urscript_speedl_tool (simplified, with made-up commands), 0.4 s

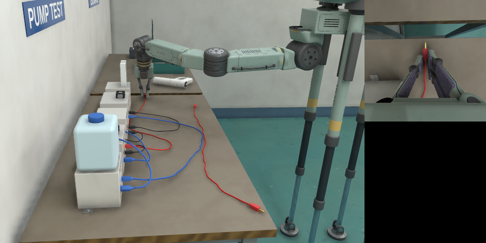R -168 485 1598, -1 97 24, 100 -1 8, 11. Base. Camera 512, 1 36 93, 100 -2 0

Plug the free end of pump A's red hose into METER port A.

speedl(in_tool([-0.002, 0.009, -0.140, 0.00, 0.01, -0.38]), a=5)
rq_move(255)
set_base([0.000, 0.000, 0.000])
